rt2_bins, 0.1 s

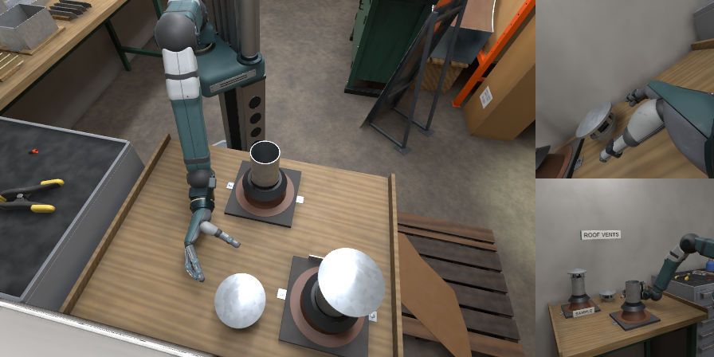R 358 697 55, -20 95 -22, 98 20 -2, 96, tips 15 -10 124, 21 104 125, 4 104 126. Base. Camera 382 941 729, -32 -47 -82, -83 55 1

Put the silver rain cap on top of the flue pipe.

0 132 137 124 131 129 128 0 128 128 128 128 128 128 128 128 128 128 128 128
